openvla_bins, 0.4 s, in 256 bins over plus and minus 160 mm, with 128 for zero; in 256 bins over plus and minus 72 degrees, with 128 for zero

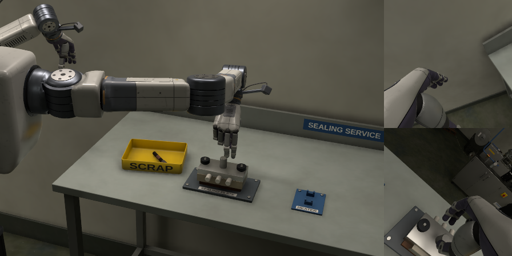R 119 65 1570, -2 89 45, -19 44 -88, 37, tips 15 21 124, 24 73 126, 6 73 125, -10 40 66, -21 39 59. L -444 -221 1848, -3 90 44, -14 44 -89, 96, tips 15 12 123, 21 -106 124, 4 -106 125, -13 -107 122, -28 -104 102. Base. Camera 888, 3 -90 -45

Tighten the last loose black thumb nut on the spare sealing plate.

84 122 141 129 69 99 99 128 128 128 128 128 128 128 128 128 128 128 128 128 128 128 128 128 128 128 128 128 255 128 128 128 128 128 128 128 128 128 128 128 128 128 128 128 128 128 128
